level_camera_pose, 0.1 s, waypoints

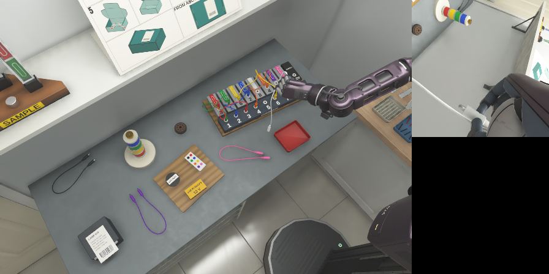R 237 807 576, -19 37 91, -98 0 -21, 1, tips 15 28 90, 16 45 92, 6 38 52, -9 36 47, -19 36 43. Base. Camera 1261, -2 91 42, 100 2 0
R559702394481537591402500479001t500500500i500500500m500500500r500500500l500500500 B500500500

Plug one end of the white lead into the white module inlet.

R559702394482538591402500481000t503524484i506476478r500499501 B496499494
